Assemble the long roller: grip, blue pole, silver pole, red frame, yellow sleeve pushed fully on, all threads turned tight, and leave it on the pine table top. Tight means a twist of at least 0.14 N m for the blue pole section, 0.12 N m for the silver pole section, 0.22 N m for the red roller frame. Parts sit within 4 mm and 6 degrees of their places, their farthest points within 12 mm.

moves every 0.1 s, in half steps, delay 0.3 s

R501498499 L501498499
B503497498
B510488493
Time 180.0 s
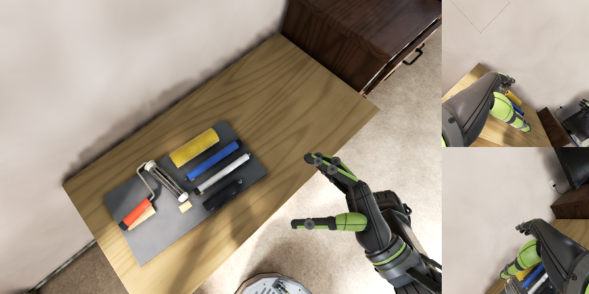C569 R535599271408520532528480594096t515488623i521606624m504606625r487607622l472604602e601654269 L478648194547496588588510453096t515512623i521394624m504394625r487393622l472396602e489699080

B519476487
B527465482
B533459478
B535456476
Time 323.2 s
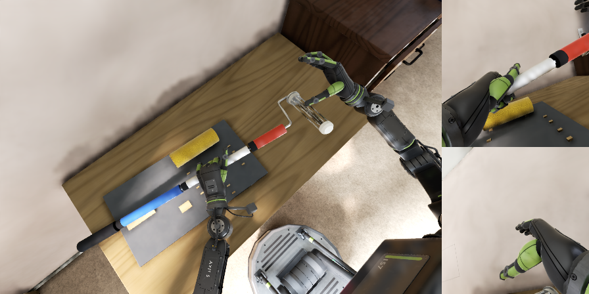C569 R558630353402503480483433572096t515487623i521606624m504606625r487607622l472603603e662684310 L494684315510560580539571442000t564403578i522466571m506468559r489469555l472457568e485674187

R509578524
R527582497e491542451
R538574471t499500500e515540442 Li500500495
R545552446e533536435 Lr500498496
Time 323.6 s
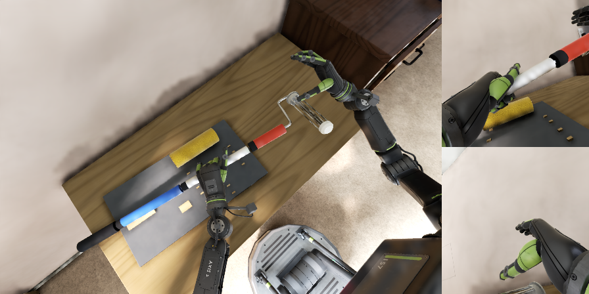C569 R556640362402502480483433572096t515487623i521606624m504606625r487607622l472603603e650693306 L494684315510560580539571442000t564403578i522466571m506468559r489469555l472457568e485674187

R544528426e547528433
R539496420e556512444 Li500500495
R531466421e560496465
R516438435t501498499e562476501
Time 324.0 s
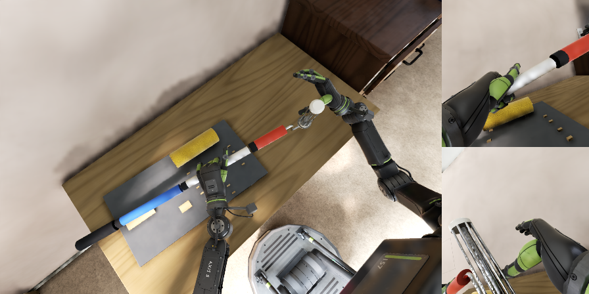C569 R563656358402502480484433572096t515489623i521606624m504606625r487607622l472603603e652702293 L494684315510560579538572441000t564403578i522466570m506468559r489469554l472457568e484674187

R499420454e562454538 L500498497497496500500
R483412483e552430575
R470416510t502500500e532414595
R462432539t503501500e497426592 L503498500
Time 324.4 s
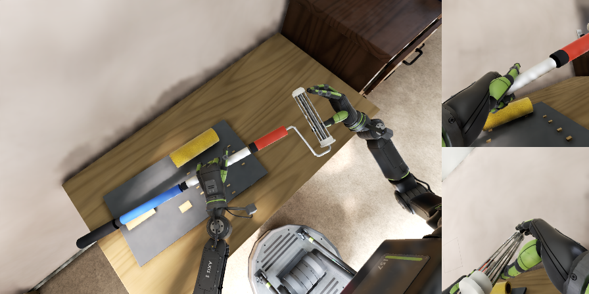C569 R570650341402503481484433572096t514488623i521606624m504606625r487607622l472603603e665701285 L494683315511559580538572442000t564403578i522466570m506468558r489469554l472457568e485674187

R457452562t502502501e460458572
R460484575t501504501e425502542
R466514577t500505501e408532514 L501494496499502504500r499498496
R479544566t500505501e413546491
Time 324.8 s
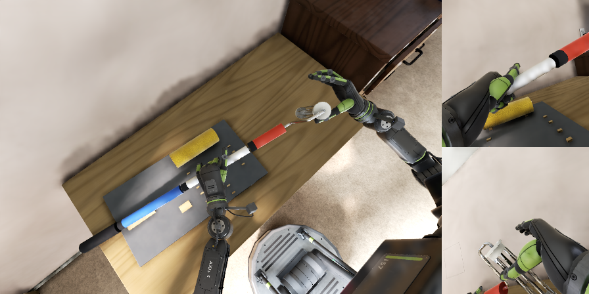C569 R564633343402503480483433572096t515486622i521606624m504606625r487607622l472603603e672685303 L494684315510560580540571442000t564403578i522466570m506468558r489470554l472457568e485674188

R492566551t499504501e431546476
R511582525e460546460 L501494496499502502500
R527584497t498501500e486546448
R539572467e513544438 L502494497500502500500
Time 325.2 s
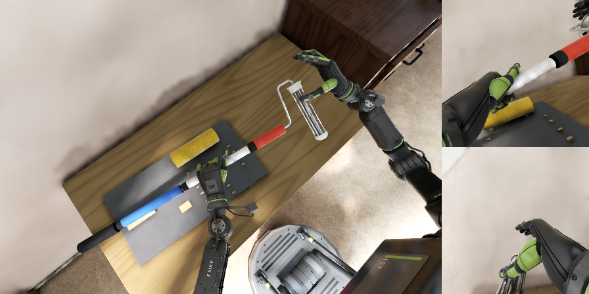C569 R556635360402502480483433572096t517491623i521606624m504606625r487607622l472603603e654689308 L494684315509560579539571442000t564403578i522466570m506468558r489470554l472457568e485674188

R546554444t498499499e532538432
R546524427e546526434 Li500500495
R540494418t500499500e556512444
R528462421t501498500e562494469
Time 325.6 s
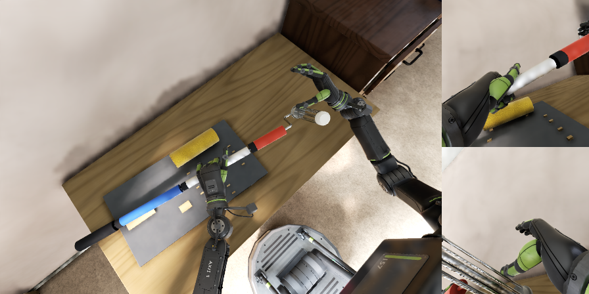C569 R561653361402502480484433572096t516494624i521606624m504606625r487607622l472603603e651699297 L494684315509560579538572441000t564403578i522466570m506468558r488470553l472457568e484674187

R514438433e564474500 L498498499497496500500
R498420459e559450541 L498498499
R483412483t503500500e550426577
R471416513e527418595
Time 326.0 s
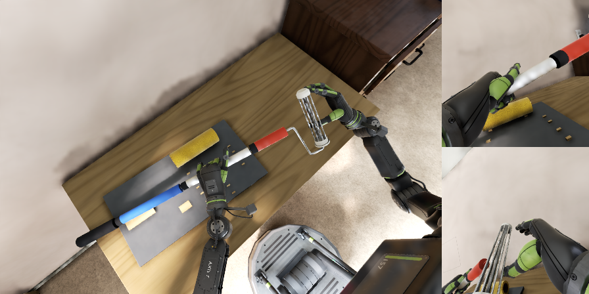C569 R569654344402503481484433572096t514493623i521606624m504606625r487607622l472603603e663702285 L494683315511559580538572442000t564403578i522466569m506468558r488470553l472457568e485674187

R460430540e495426591
R457456562e455462568
R458484574e426502540
R466518577e411534514 L501496496499502504500
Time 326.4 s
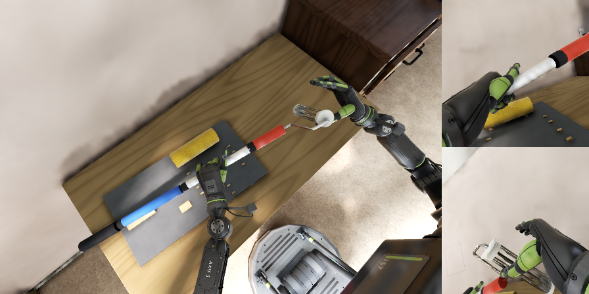C569 R566636341402503480483433572096t516491623i521606624m504606625r487607622l472603603e673688299 L494684315510560580540571442000t564403577i522466569m506468558r488470553l472457568e485674187

R479546569e414546492
R496570546
R512580524t499500500
R528582496t498500500
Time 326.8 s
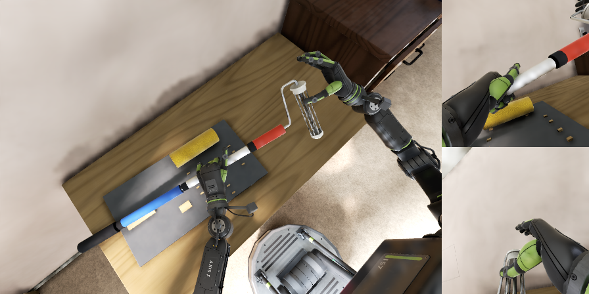C569 R557632357402502480483433572096t517491623i521606624m504606625r487607622l472603603e659686309 L494684315509560579539571442000t564403578i522466569m506468558r488470553l472457568e485674188

R538572468
R544552443
R546524424e551526433 L501494498498500499500
R540492418e562508449
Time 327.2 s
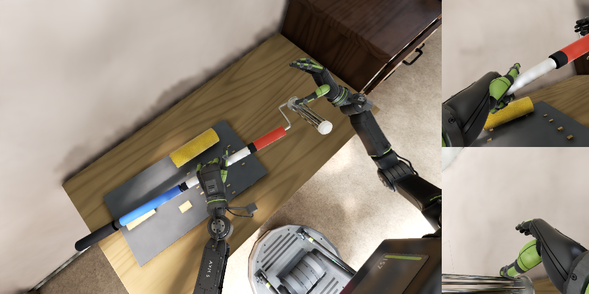C569 R559650363402502480484433572096t517493623i521606624m504606625r487607622l472603603e650697300 L494684315509560579538572441000t564403578i522466569m506468558r488470553l472457568e485674187

R530462422e565492468 L500496497i500500495
R512436437e561472505 Ll500500497
R498418456e560448544
R481412486t502500500e548426577
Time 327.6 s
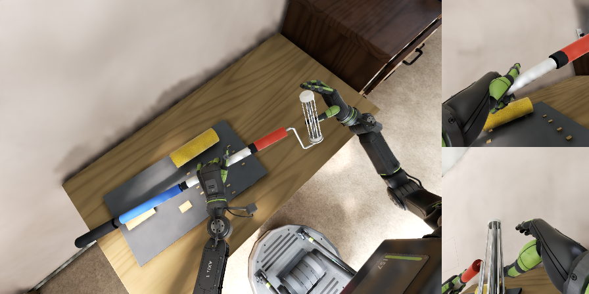C569 R567657350402503480484433572096t515493623i521606624m504606625r487607622l472603603e660702286 L494684315510560579538572441000t564403578i522467569m506468558r488470553l472457568e484674187

R468416514t503501500e526412596
R461434543e492430588 Lr500498496
R458456564t502501500
R460486575
